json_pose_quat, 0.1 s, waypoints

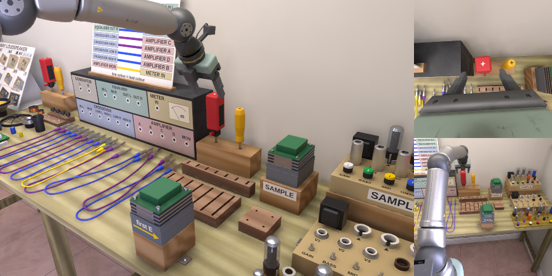R 789 -135 243, 50 3 -87, 4 -100 0, 75. Camera 22 -727 539, 72 56 -41, 61 -79 -3
{"arm": {"position": [0.789, -0.135, 0.243], "rotation": [0.008, -0.966, -0.021, -0.259], "gripper": 0.075}}

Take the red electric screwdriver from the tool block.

{"arm": {"position": [0.810, -0.131, 0.203], "rotation": [0.008, -0.966, -0.015, -0.257]}}
